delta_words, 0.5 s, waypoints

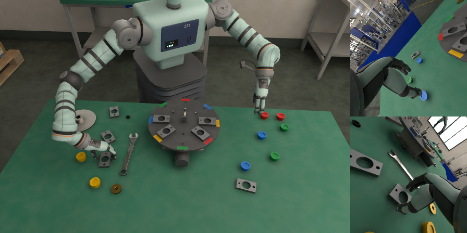R -283 799 581, 0 100 0, 100 0 7, 47, tips 13 9 105, 17 68 105, 3 69 105. L 310 648 711, 0 100 0, 8 0 100, 51, tips 13 -7 105, 18 -71 105, 3 -71 105. Base. Camera 822, 0 70 71, 100 1 0

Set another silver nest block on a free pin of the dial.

R down 10 tipaway 0 close 13t500502500i500491500m500491500 L right 0 open 1t500500500i500500500m500500500 B500500500
